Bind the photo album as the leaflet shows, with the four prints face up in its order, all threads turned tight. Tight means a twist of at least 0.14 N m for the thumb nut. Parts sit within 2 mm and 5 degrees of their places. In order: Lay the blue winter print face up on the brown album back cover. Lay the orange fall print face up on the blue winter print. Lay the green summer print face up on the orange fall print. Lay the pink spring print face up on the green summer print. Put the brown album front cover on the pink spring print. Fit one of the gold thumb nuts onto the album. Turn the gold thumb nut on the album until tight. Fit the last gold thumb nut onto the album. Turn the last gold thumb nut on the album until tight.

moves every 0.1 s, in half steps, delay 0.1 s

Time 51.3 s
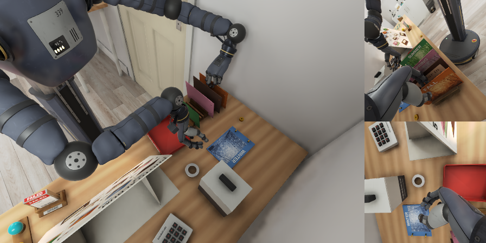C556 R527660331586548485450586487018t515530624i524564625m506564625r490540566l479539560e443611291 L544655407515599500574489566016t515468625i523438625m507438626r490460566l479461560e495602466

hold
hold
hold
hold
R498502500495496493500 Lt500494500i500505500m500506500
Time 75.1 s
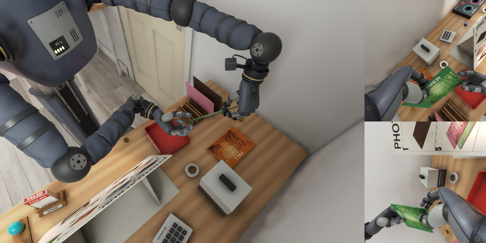C556 R515638341594466503524558422018t516530625i524563626m506563625r490540566l478539559e434623294 L543623342462586533469454583000t515460624i523447625m507448625r490457556l478458551e507577409

R504498498
hold
hold
Rt499505500i500495500m500495500
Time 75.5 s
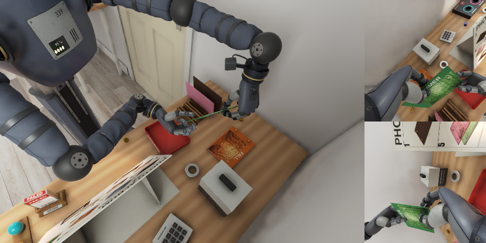C556 R516638341594466503524558422018t516530625i524563626m506563625r490540566l478539559e435623294 L543623342462586533469454583000t515460624i523447625m507448625r490457556l478458551e507577409

Rt499506500i500494500
Rt500506500i499494500m500494500
Rt500506500i499494500m500494500
Rt500506500i500494500m500494500
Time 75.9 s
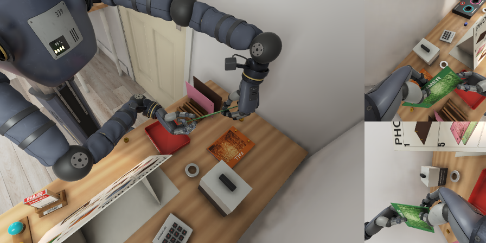C556 R516638341594466503524558422007t515536625i524557626m506558626r490540566l478539559e435623294 L543623342462586533469454583000t515460624i523447625m507448625r490457556l478458551e507577409

Rt500506500i500494500m500494500
Rt500504499i500497499m500498499
Rt501514494i498493497m500494496r500500498l501501499
Rt503524489i497489495m499490494r500500497l501501497 Lt500485495i499506498m498509496
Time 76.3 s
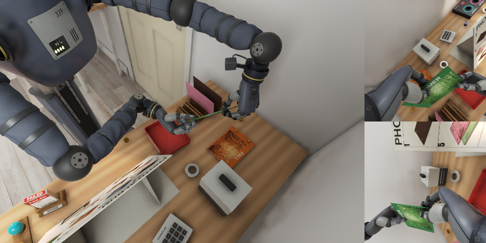C556 R516638341594466503524558422000t515540625i524553626m506553625r490541566l478539559e435623294 L543623342462586533469454583000t515460624i523447625m507448625r490457556l478458551e507577409

Rt504528486i496487494m499487493
Rr500500497l501500497
Ri497486494l501499498
Rm497487493
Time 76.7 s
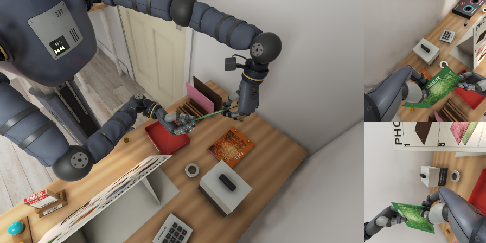C556 R516638341594466503524558422000t515542624i522553625m508553625r490540562l479539556e435623294 L543623342462586533469454583000t515460624i524447625m505448626r490457556l478458551e507578409

Rl501499499
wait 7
Lt500492497i499503499m500504498
Lt499500500i500501500m500501500
Lt500502500i500498500m500499500
Lt500503500i500497500m500497500
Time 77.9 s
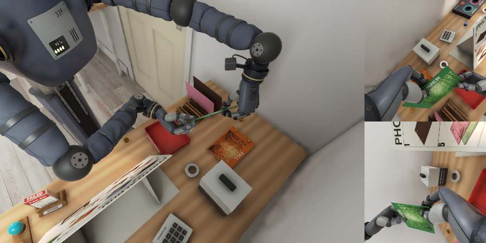C556 R516638341594466503524558422000t515542624i523553626m506553625r490540561l480538555e435623294 L543623342462586533469454583000t514461625i524447626m505448626r490457556l478458551e507578409

Lt500503500i500496500m500496500
Lt500506500i500493500m500491500r500501502l500501501
Lr500503503l501503503
Lm501495499r500502506l500501504
